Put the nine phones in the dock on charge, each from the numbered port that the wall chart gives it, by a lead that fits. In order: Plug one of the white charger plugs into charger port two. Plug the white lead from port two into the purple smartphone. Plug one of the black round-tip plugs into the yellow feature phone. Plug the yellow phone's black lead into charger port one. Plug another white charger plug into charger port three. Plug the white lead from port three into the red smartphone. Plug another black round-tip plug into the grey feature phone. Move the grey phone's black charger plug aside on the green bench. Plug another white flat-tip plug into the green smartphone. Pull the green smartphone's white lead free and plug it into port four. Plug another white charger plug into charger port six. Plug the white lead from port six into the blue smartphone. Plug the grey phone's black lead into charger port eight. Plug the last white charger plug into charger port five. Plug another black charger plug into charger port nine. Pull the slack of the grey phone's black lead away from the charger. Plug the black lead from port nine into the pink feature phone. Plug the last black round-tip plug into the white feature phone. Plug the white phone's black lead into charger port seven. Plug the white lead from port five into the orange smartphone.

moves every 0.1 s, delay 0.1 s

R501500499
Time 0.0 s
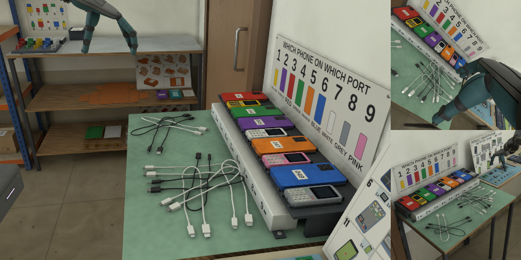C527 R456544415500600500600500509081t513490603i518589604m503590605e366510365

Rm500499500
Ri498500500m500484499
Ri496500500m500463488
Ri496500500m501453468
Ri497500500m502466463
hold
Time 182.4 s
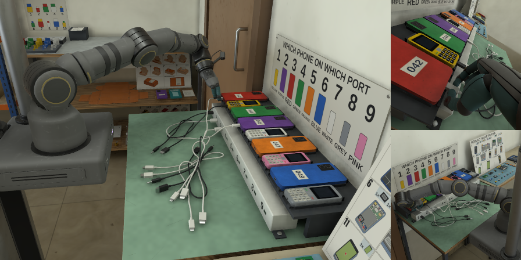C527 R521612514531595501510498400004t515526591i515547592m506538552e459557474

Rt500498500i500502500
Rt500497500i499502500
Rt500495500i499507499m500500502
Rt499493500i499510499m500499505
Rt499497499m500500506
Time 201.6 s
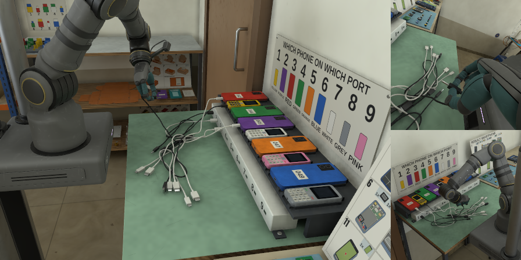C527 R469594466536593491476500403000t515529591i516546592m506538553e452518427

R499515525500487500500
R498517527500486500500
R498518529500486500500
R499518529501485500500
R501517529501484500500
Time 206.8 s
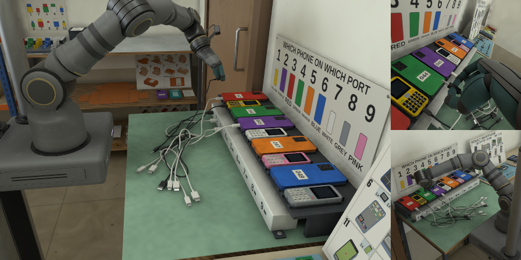C527 R520586491537592510527500404000t516529591i516546592m506538553e463529440

R501500499
hold
hold
hold
R500499499
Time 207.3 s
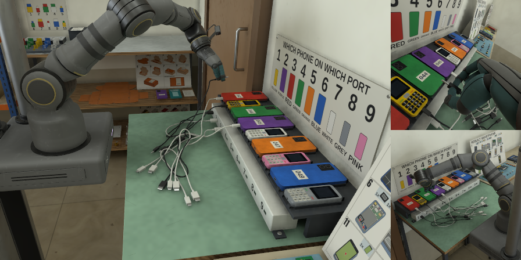C527 R520586491536593510527500404000t516529591i516546592m506538553e463529440

hold
hold
R505496492500501500500
R510492486500502500500
R515489480500503500500e500499489
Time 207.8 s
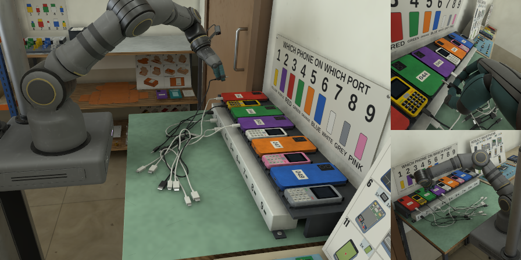C527 R521585490536593510526500403000t516529591i516546592m506538553e463529439

R516487478500503500500e500499488
R517487477500503500500
R517487478500503500500t499504498
R516487478500503500500
R516487478500503500500
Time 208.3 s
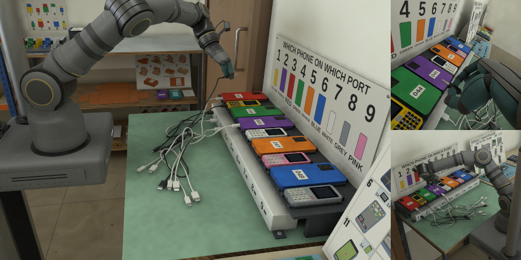C527 R527581481536593508522500403000t516529591i516546592m506538553e463528435

R516487477500503499500
R516488479500503499500
R512491484
hold
hold
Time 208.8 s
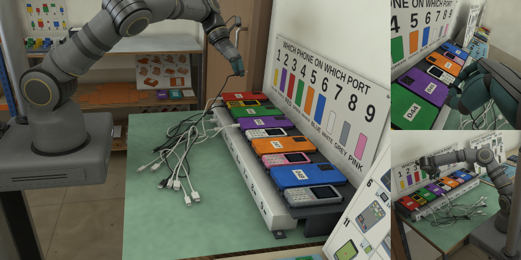C527 R533576474537592507519500402000t515529590i516546592m506538553e463527432

hold
hold
R500500499
hold
hold
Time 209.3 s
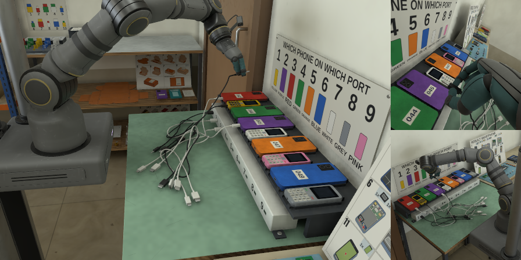C527 R534576473538592507518500402000t515529590i516546592m506538553e462527432

hold
hold
hold
hold
hold
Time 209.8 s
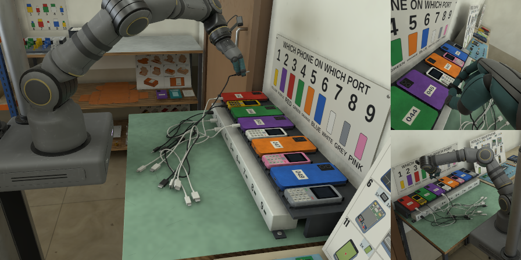C527 R534576473538592507518500402000t515529590i516546592m506538553e462527432

hold
hold
hold
hold
R504501491
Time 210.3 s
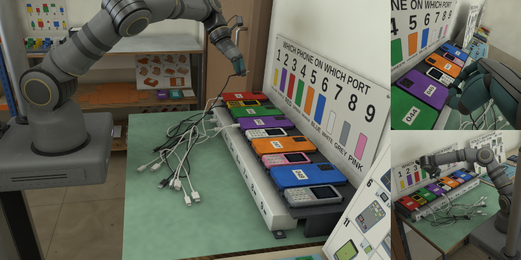C527 R534576473537592507518500402000t515529590i516546592m506538553e462527432

R507502483
R510503476
R511503475
R512504474
R512504474
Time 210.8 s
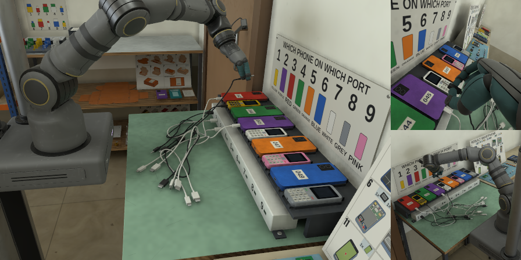C527 R537577465537592507518500402000t515529590i516546592m506538553e462527428

R511504473
R510504473
R509504473
R509504473
R508504471
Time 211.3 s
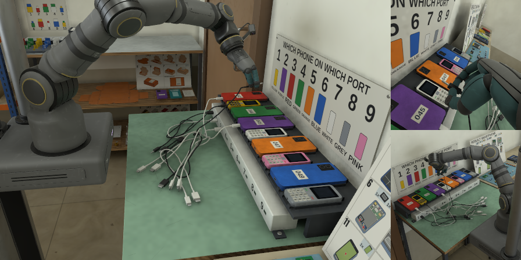C527 R542579454537592507518500402000t515529590i516546592m506538553e461526422

R508505469e497501482
R507506462
R507508457
R505509452
R504509451
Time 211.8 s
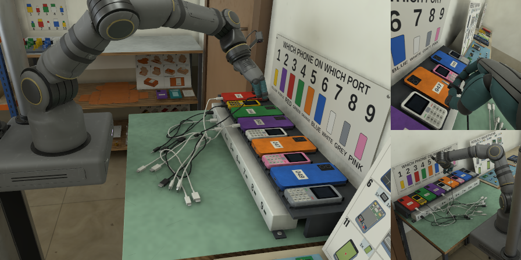C527 R545582439537592507518500402000t515529590i516546592m506538553e459526414

R502508454
R501507459
R501504472
hold
R500501495500500501500
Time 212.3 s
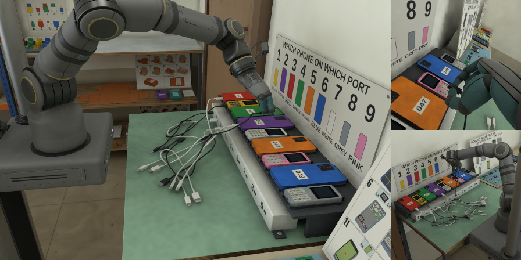C527 R545585425538592507519500402000t515529590i516546592m506538553e455525408

hold
hold
hold
hold
hold
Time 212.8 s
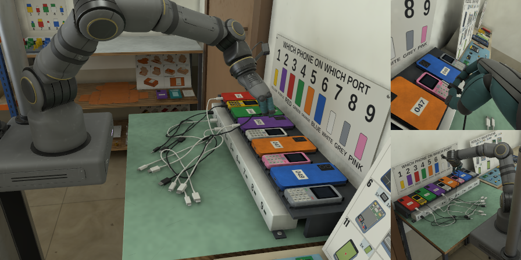C527 R545585424537593507518500402000t515529590i516546592m506538553e455525408

hold
hold
hold
hold
hold
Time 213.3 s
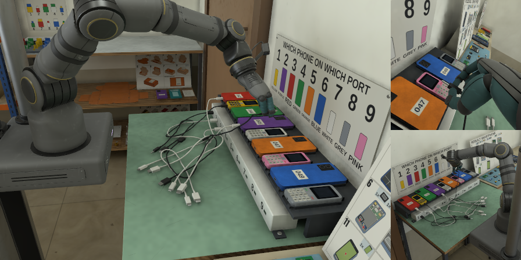C527 R545585424537593507518500402000t515529590i516546592m506538553e455525408

hold
hold
hold
Ri501495497
hold
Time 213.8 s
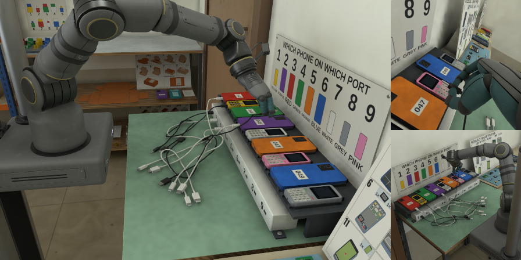C527 R545585424537593507518500402000t515529590i516546592m506538553e455525408

hold
hold
hold
R497503492500504500500
R492507485500508500500t501505498
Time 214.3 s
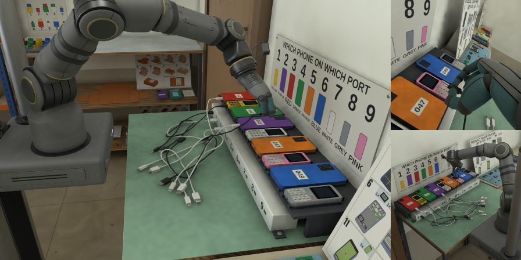C527 R545585424537593507518500402000t515529590i516546592m506538553e455525408

R489511479500512500500
R487512477500513500500
R487512477500514500500m500500499
R487512476500514500500
R487512476500514500500
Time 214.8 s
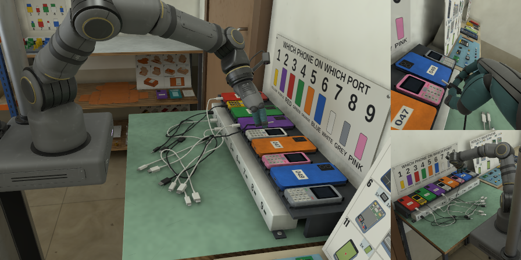C527 R540590415538593500500500400000t516529590i516546592m506538553e454525406

R487512477500513500500e500503492
R487512477500513500500
R487512476500513501500
R487513476500514501500
R487513477500514501500
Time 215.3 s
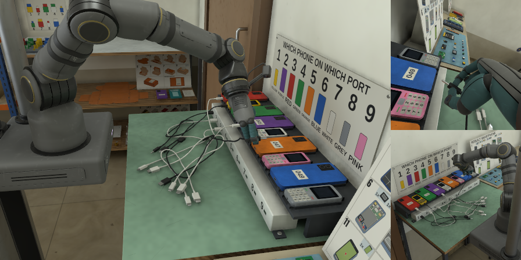C527 R535595405537593493481500402000t516529591i516546592m506538552e453526403

R487512477499514500500
R487512476499513500500
R487512476500513500500
R488511477500512500500
R492508484500509500500
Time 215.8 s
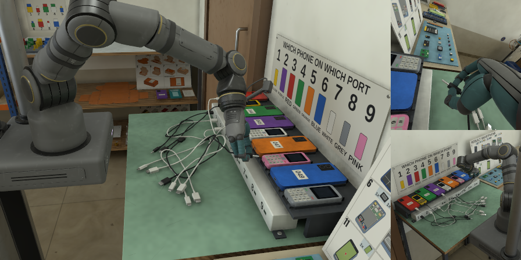C527 R530600395535593486463500407000t516529591i516545592m506538552e453527401

hold
hold
hold
hold
hold
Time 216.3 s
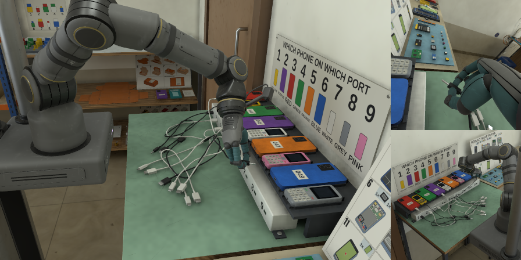C527 R529601393534593484459500409000t516529591i516545592m506538552e454528401

hold
hold
hold
hold
hold
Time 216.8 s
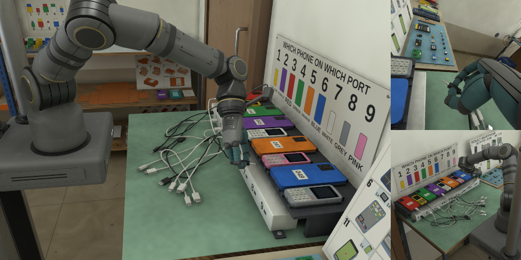C527 R529601393534593484459500409000t516529591i516545592m506538552e454528401

hold
hold
hold
hold
hold
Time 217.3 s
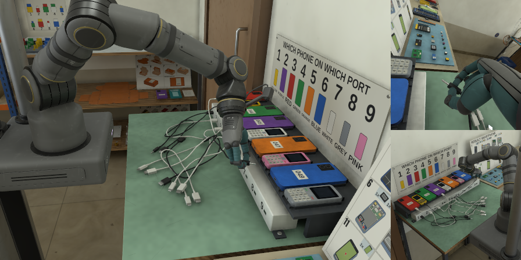C527 R529601393534593484459500409000t516529591i516545592m506538552e454528401

hold
hold
hold
hold
R500502491500499500500
